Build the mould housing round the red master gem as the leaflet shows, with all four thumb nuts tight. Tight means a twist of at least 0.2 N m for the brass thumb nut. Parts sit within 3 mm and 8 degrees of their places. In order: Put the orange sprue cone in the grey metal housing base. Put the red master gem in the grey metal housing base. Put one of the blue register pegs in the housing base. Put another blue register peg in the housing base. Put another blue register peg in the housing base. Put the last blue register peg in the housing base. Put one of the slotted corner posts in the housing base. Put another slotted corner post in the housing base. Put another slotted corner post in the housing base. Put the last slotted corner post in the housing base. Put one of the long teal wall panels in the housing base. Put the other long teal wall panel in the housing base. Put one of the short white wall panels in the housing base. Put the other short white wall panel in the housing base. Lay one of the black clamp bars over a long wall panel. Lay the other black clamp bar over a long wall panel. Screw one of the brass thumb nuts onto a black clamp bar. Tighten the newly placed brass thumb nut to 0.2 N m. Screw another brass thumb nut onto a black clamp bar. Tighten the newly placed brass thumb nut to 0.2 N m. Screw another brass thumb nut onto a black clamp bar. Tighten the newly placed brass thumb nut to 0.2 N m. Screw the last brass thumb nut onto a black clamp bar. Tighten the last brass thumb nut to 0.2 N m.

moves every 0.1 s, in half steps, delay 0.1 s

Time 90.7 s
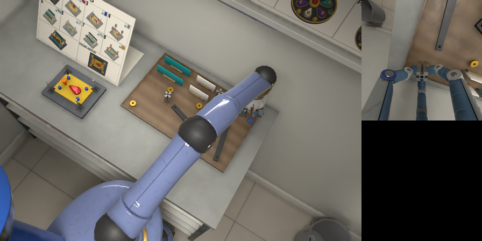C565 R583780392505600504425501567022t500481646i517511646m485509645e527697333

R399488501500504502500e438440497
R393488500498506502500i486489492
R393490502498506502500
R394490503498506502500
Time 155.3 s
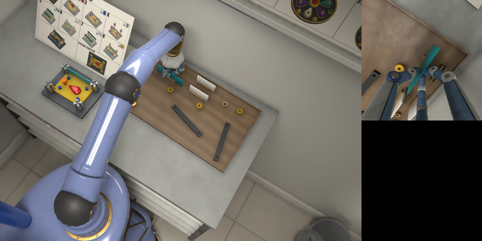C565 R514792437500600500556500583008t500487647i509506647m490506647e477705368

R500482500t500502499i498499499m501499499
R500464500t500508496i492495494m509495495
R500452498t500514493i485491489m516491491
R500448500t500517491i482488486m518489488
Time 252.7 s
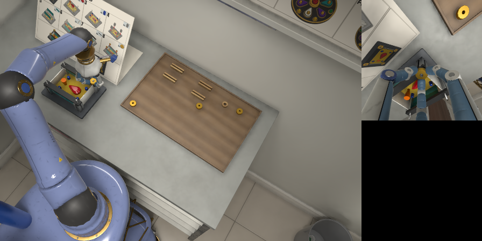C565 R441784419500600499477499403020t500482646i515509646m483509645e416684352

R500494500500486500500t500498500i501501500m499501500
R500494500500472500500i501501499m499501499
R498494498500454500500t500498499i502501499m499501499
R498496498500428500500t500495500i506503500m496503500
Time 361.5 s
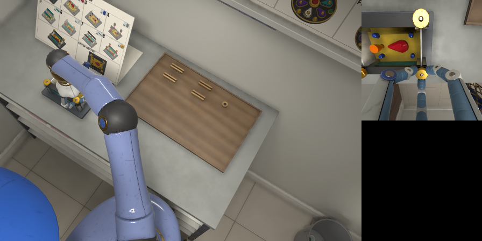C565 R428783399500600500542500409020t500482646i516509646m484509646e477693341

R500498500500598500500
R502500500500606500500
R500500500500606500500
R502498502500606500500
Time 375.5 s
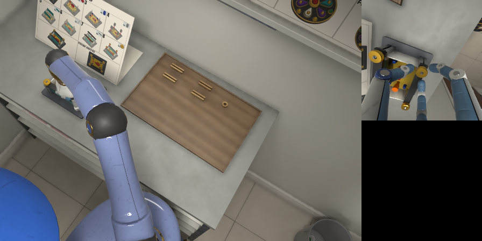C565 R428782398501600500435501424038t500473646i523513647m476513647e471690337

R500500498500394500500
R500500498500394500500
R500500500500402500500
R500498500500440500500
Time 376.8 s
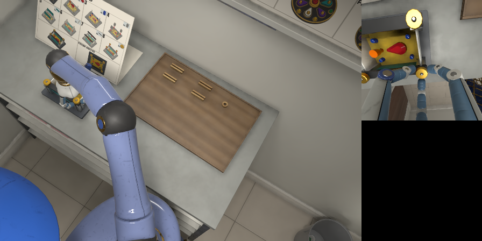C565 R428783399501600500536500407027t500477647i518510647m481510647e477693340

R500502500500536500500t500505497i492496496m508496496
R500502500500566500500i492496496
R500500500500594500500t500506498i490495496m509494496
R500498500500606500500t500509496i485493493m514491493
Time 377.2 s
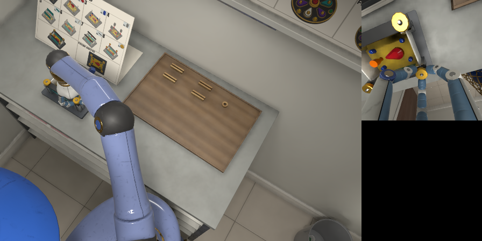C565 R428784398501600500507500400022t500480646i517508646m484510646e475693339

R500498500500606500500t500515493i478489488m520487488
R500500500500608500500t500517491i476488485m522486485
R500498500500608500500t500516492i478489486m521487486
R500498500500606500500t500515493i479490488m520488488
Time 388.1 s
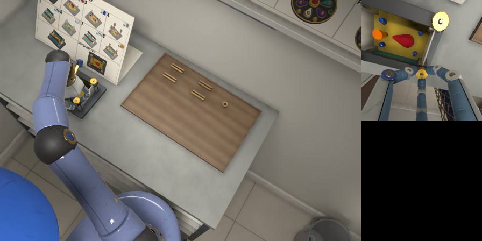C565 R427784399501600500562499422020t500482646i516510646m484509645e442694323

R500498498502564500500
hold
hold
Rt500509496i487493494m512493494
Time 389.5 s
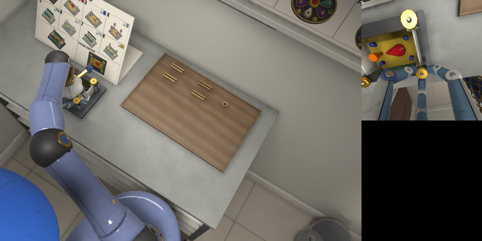C565 R427783398501600500530500405024t500480647i517510647m483510646e440695322

R500494500500454500500t500498499
R500496500498428500500t500495500i505503500m495503500
R500498500498406500500e513492506
R502498500500396500500m496502501
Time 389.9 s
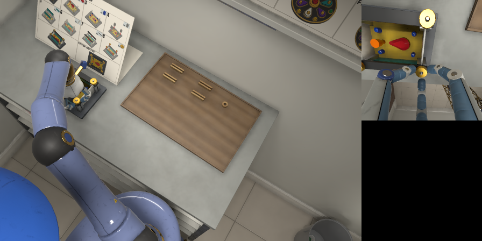C565 R428783398501600500562499422029t500477646i520511646m481511645e442694323

R500500500500394500500i502501500m498501501
R500500500500394500500t500499500
R500498500500396500500
R500498498500394500500
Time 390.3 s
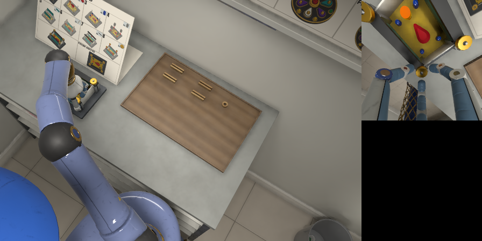C565 R428783398501600500598499480037t500474646i523513647m477513646e446691324

R500500500500396500500
R500500500500396500500
R500498500498394500500
R502498500498394500500
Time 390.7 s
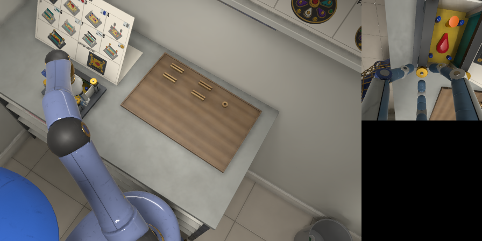C565 R428783398501600500582499558038t500473646i523513647m477513647e451689327

R502500500500394500500
R500500500500394500500e517498507
R500498500500394500500
R500500500500394500500
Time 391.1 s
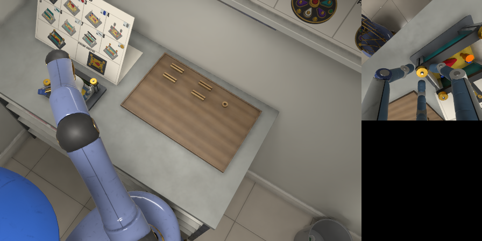C565 R428783398500600500504500600038t500473646i523513647m477513647e456688329

R502500500500394500500
R500500500500394498500
R500498500500396498500
R500498500498396500500
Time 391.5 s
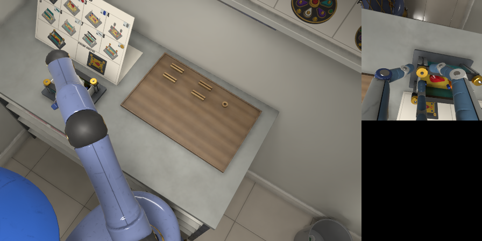C565 R428783398501600500430500571038t500473646i523513647m477513647e461688331

R500500500498396500500
R500500498500394500500
R500500498500402500500
R500498500500440500500
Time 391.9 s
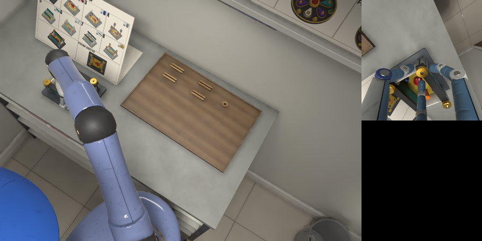C565 R428783398501600500400501508038t500473646i523513647m477513647e466689334

hold
hold
hold
hold
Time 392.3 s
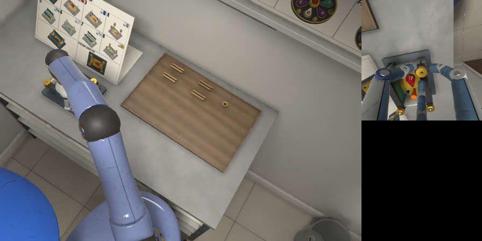C565 R428783398501600500404501472038t500473646i523513647m477513647e468689335

hold
R500500500
R500502500
hold
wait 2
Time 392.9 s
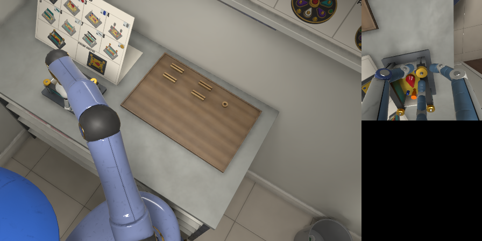C565 R428783398501600500404501472038t500473646i523513647m477513647e467689335

R502504500t500505500i495497500m505497500
R502508500500498500500t500510500i490495500m510495500
Rt500507500i495497500m505497500
Rt500508497i489494495m511494495
Rt500518491i477486485m524486485
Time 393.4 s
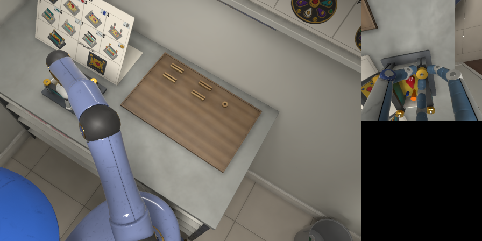C565 R428784399501600500404501471024t500480647i517510647m482510647e467690335

Rt500528482i466480472m535480471
Rt500528482i465480471m536480470
R500498500500508500500
R500498500500544500500
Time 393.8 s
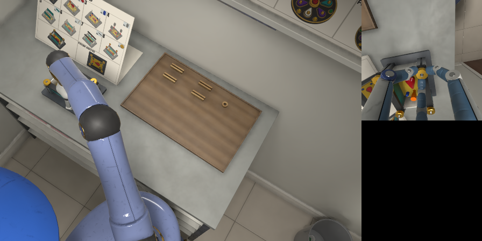C565 R428784399501600500404501471019t500483645i515509645m485509645e467690335

R500496500500582500500m534479471
R500496500500598500500e474494484
R500496500500600500500
R500496500502600500500
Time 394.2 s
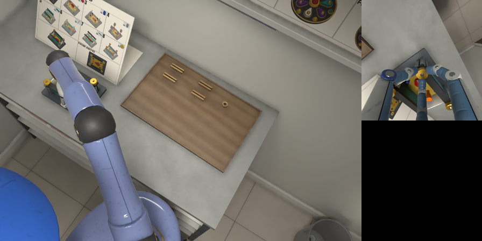C565 R428784399501600500403501523019t500483645i516508645m485509645e464689334

R500496500502598500500
R502496500500592500500
R502496500500588500500
R502496500500582500500
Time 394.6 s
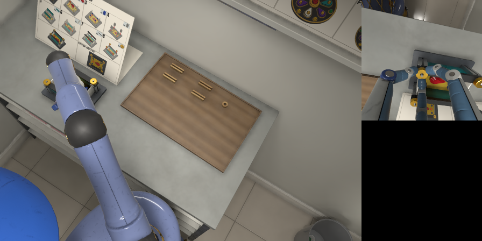C565 R428784398501600500444500583019t500483645i516508645m485509645e459689331

R502496500500576500500
R502496500500570500500i464482471
R502496500502564500500
R502496500502558500500
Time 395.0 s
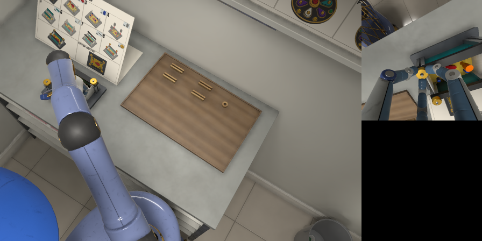C565 R428784398501600500500500600019t500483645i517507645m486510645e456689330

R502496500500554500500i463484471m532477472
R502496500500548500500
R502496500500542500500
R502496500500526500500
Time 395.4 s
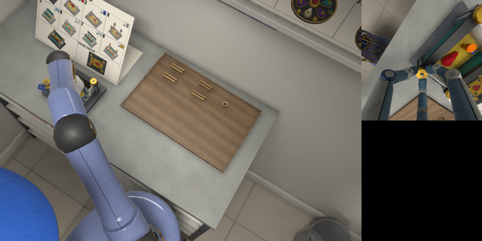C565 R428784398501600500540500592019t500483645i517507645m487510645e454689328

Ri462485471m531476472
hold
hold
R502496500500516500500i461486471
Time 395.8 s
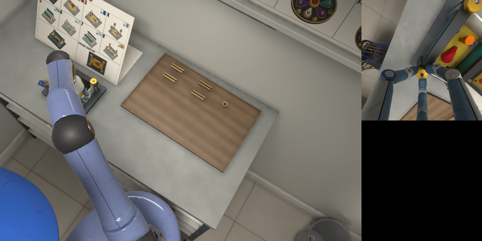C565 R428784398500600500550500586019t500483645i517507645m486510645e453690328

R504496499500534500500
R504496499500538500500
R504496499500536500500i461486470m530475471
R504496499500534500500
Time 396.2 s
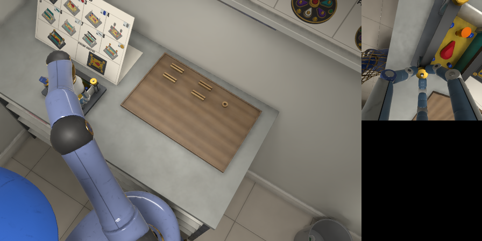C565 R428784398500600500566500575019t500483645i517507646m487510645e452690327

R504496499500530500500
R504496499500528500500
R504496499500528498500
R504496499500526498500t501528482i460488470m529474472e487504492
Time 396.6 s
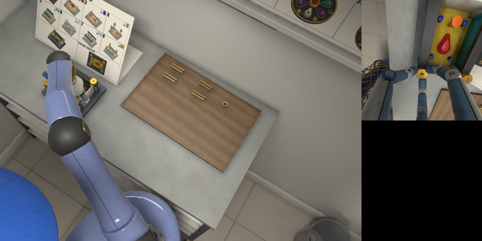C565 R428784398500600500582500558019t500482645i517507646m487510645e451690327

R504496499500524500500
R504496499500516500500
hold
hold
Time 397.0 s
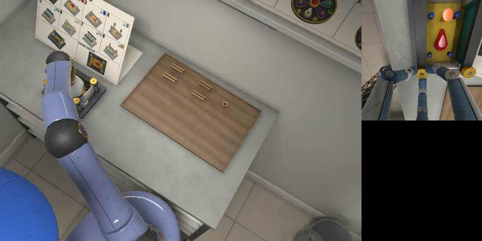C565 R428784398500600500590500544019t500482645i517507646m487510645e449690326

Rt501522488i467488478m525481480
Rt500508497i488497495m508492495
Rt500499500i500501500m499500500
Rt500499500i500501500
Rt500499499i500502500m498500500
R502496500t500499499i500502499m498501500
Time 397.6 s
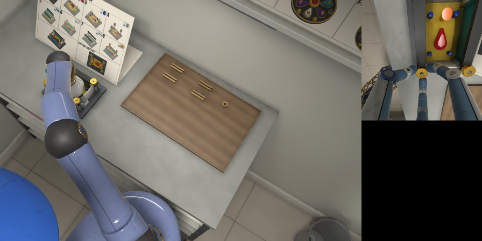C565 R428784398500600500590500544024t500480646i520507646m486511646e449690326

R502480500t500495499i504504499m493503500
R502462498t500488500i509509500m488506501
R503448496t500489501i508508501m489505501
R503442494t500494501i505505501m492503501
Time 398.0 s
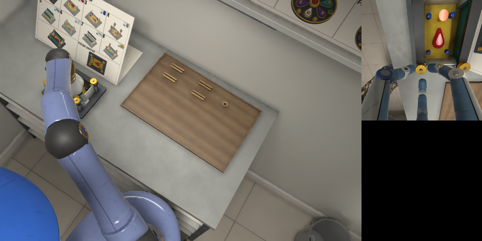C565 R428780398501600500590499543035t500473645i524511646m480514646e450689325

R510440487
R520440477
R532442462
R541444454m499500500
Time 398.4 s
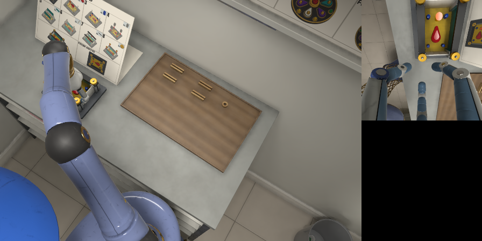C565 R431767395500600500590499543049t500467646i528516647m472517647e453681320

R546444446
R549442444
R549440444
R544444446
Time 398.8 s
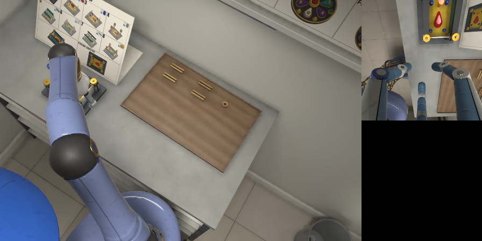C565 R440754384500600501590500543049t500467646i528516647m472517647e461668308

R536458459
R524470473
R512484486
hold
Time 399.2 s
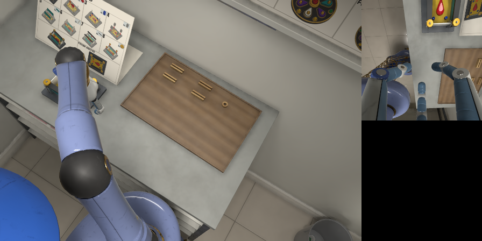C565 R448745375500600501590500543049t500467646i528516647m471517647e469661298

hold
hold
hold
hold
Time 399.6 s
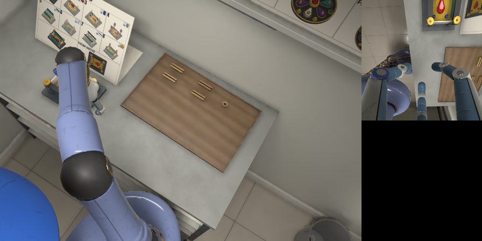C565 R448744374500600500590500543049t500467646i528516647m471517647e469661298

hold
hold
hold
hold
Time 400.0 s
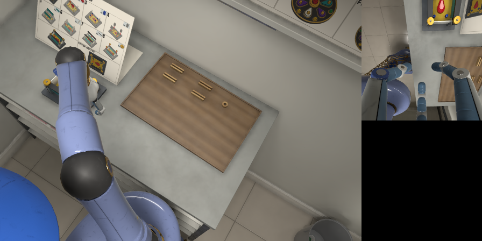C565 R448744374501600500590500543049t500467646i528516647m471517647e469661298

hold
hold
hold
hold
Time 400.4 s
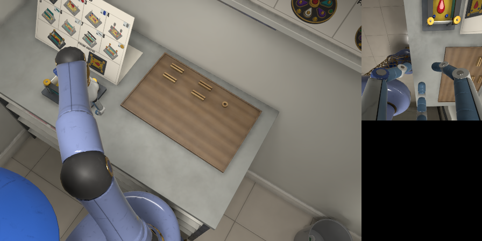C565 R448744374501600500590500543049t500467646i528516647m471517647e469661298

done
